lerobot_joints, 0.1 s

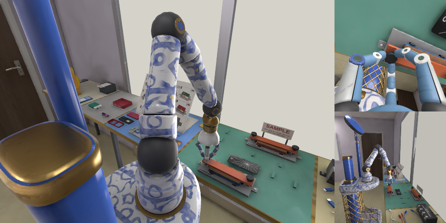R joints -32 29 -40 137 44 27 56, 370 -24 59, 0 0 -100, -19 -98 0, 22, tips 0 -18 145, 19 7 146, -15 12 145. Torso joints 545. Base. Camera -211 -231 623, 71 51 -48, 57 -82 -3
{"j1.pos": -31.5, "j2.pos": 28.8, "j3.pos": -40.2, "j4.pos": 136.8, "j5.pos": 43.5, "j6.pos": 27.2, "j7.pos": 56.0, "grip.pos": 16, "thumb_x.pos": 0.0, "thumb_y.pos": -18.3, "thumb_z.pos": 145.4, "index_x.pos": 19.3, "index_y.pos": 6.8, "index_z.pos": 145.6, "middle_x.pos": -14.7, "middle_y.pos": 11.7, "middle_z.pos": 145.4, "t1.pos": 544.8, "forward.pos": 0.0, "left.pos": 0.0, "turn_left.pos": 0.0}

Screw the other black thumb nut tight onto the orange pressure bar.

{"j1.pos": -33.7, "j2.pos": 29.4, "j3.pos": -42.9, "j4.pos": 136.9, "j5.pos": 45.4, "j6.pos": 28.2, "j7.pos": 64.1, "grip.pos": 13, "thumb_x.pos": 0.0, "thumb_y.pos": 9.9, "thumb_z.pos": 128.4, "index_x.pos": -20.2, "index_y.pos": -6.6, "index_z.pos": 117.6, "middle_x.pos": 15.7, "middle_y.pos": -13.5, "middle_z.pos": 118.5, "t1.pos": 545.0, "forward.pos": -0.1, "left.pos": 0.0, "turn_left.pos": 0.0}
